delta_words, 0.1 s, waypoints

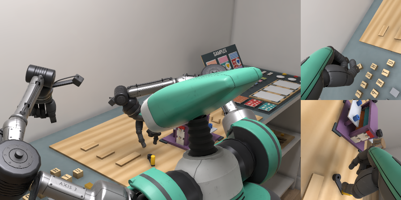R 13 673 1275, 14 95 -27, 81 4 58, 20, tips 15 22 124, 15 72 125, 6 44 74, -10 40 67, -21 39 59. L -304 513 1065, 0 100 -1, 34 -1 -94, 0, tips 35 -65 103, 21 -42 64, 6 -40 64, -10 -37 58, -22 -37 54. Base. Camera 1566, 1 37 93, 100 -2 0

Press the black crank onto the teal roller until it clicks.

R right 2 down 4 near 4 tipnear 1 cw 2 tipright 2t500500500i500500500m500500500r500500500l500500500 L right 1 tipaway 0t500500500i500500500m500500500r500500500l500500500 B500500500
